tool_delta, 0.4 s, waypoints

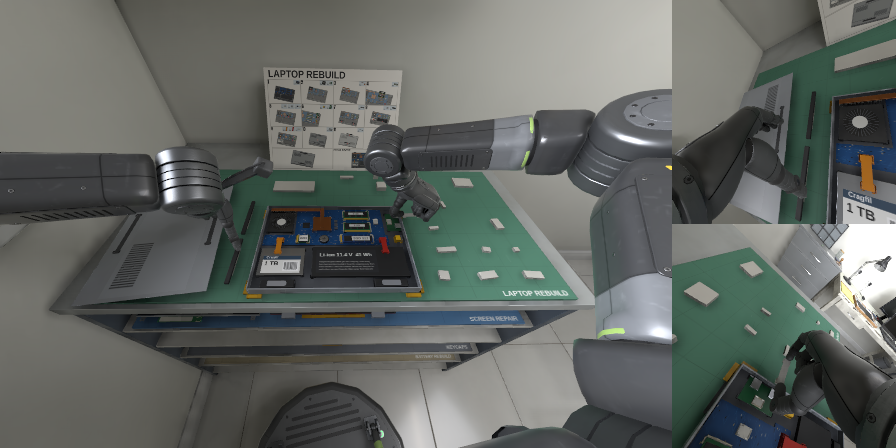R 200 410 396, 0 100 0, 100 0 7, 24, tips 16 20 107, 16 74 108, 6 44 64, -10 42 57, -22 41 52. L -230 378 324, 0 100 0, 59 0 -80, 96, tips 15 12 123, 21 -106 124, 4 -106 125, -13 -107 122, -28 -104 102. Base. Head -11 41. Camera 459, 2 74 67, 100 -2 0

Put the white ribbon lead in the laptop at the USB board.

R509437514501500505485t500504499i500496499m500500500r500500500l501499500 L500500500 B500500500
